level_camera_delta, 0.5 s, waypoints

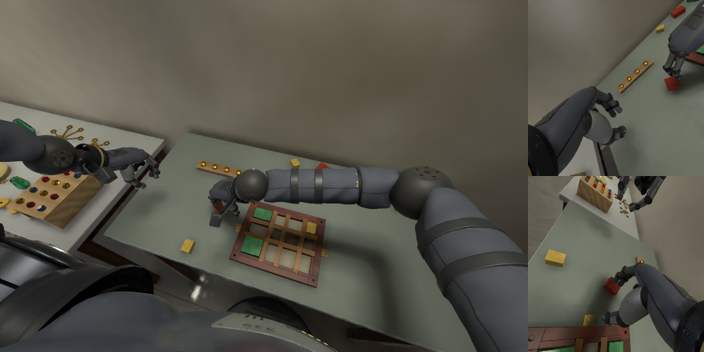R -117 561 301, 0 100 -1, -79 0 61, 61, tips 15 9 124, 23 85 126, 7 84 125, -10 40 66, -22 39 60. L -333 471 344, 0 100 0, -44 0 -90, 25, tips 15 -27 125, 24 -67 125, 6 -67 125, -10 -40 66, -21 -39 60. Base. Camera 634, 0 80 60, 100 0 0

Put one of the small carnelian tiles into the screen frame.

R466522542501520500499t500499500i500500500m499500500r500500500l500500500 L501500500500500500499t500500500i500499500m500500500r500500500l501501500 B500500500
